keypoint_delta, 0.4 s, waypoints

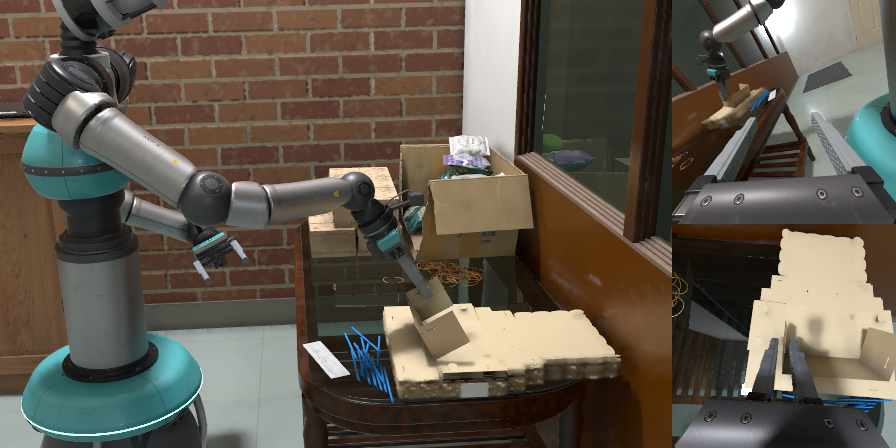R 151 549 1338, 55 83 2, 3 0 -100, 16. L -254 598 1596, 38 7 -92, -87 38 -33, 80. Camera 1144, -1 30 95, 100 2 0

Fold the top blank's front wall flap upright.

R456547499579415500579415500
